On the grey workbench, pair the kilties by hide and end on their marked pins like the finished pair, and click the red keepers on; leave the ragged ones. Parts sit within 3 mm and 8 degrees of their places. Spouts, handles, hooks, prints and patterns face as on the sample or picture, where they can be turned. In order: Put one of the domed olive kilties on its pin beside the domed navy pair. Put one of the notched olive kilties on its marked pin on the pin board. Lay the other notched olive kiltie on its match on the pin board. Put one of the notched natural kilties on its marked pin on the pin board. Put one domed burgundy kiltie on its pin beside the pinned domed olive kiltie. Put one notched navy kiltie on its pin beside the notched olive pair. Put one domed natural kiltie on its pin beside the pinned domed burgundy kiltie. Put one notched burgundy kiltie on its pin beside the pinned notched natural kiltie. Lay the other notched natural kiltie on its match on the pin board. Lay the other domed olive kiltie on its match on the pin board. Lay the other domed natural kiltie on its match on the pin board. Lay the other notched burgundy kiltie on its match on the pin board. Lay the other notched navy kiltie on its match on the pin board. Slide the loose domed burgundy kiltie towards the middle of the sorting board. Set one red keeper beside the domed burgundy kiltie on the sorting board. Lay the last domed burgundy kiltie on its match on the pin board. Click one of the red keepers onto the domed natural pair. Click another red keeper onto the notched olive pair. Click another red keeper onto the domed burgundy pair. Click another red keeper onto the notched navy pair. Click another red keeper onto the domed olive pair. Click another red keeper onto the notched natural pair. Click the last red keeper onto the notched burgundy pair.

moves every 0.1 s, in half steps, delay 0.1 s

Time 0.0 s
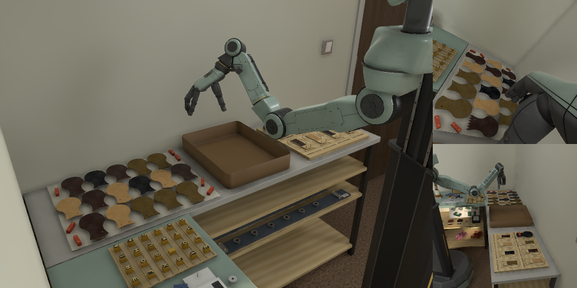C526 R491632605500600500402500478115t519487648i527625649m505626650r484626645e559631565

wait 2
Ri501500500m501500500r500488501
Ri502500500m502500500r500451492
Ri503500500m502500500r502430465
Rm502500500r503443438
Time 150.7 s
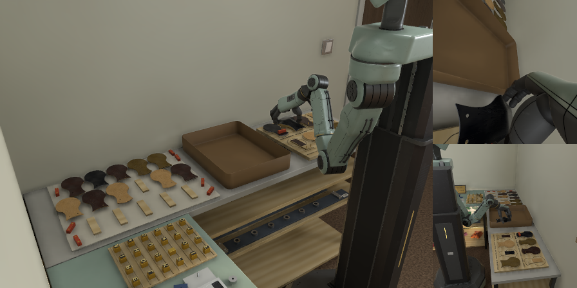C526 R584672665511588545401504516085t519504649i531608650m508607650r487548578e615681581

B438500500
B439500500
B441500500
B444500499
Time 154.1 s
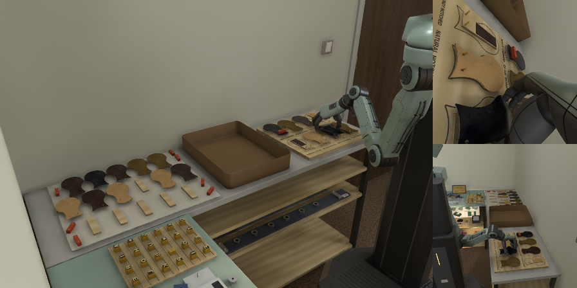C526 R645699703513590543402504520085t519504649i531608650m508607650r487548578e677688603

R500510500
R500510500
hold
hold
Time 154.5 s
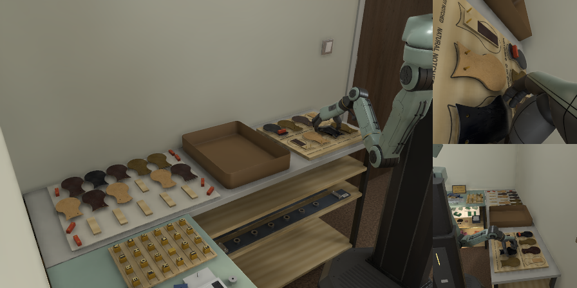C526 R645701703513590543402504521085t519504649i531608650m508607650r487548578e677688602

R500502500
hold
Rt500501500
R501504502498500504500i500499500
R500506503495500510500t500499500i500501500
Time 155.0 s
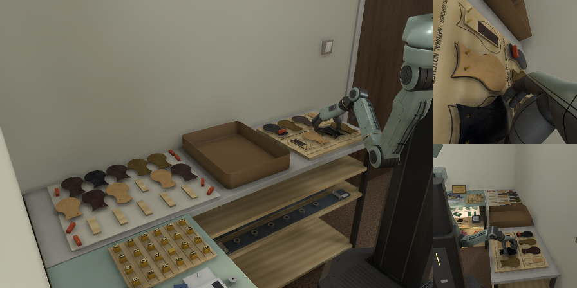C526 R645701703512590543402504521084t519504649i531608650m508607650r487548578e677688602

R501508504494500511500m500501500
R501506504495500510500t500499500i500502500m500502500
R500502503497500505500m500502500
R498496501t500498500i500503500m500504500
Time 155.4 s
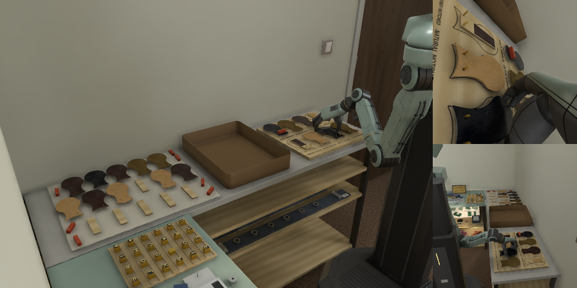C526 R645702703505592539402497521088t519502648i530610650m508608650r487548578e678688603

R498482501t500495500i500505500m500506500r500500501
R499466498t500498500i500502500m500501500
R497446497t500498500i500502500m500503500r500500501
R492426497r500500501
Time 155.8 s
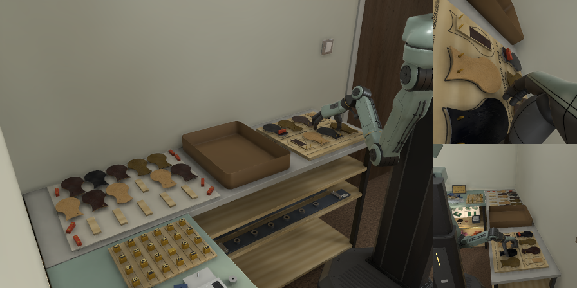C526 R644699703505592539402496520097t519498648i531615650m508613650r487548578e678687605

R471418491
R450420482
R432434474497500500500
R420450469
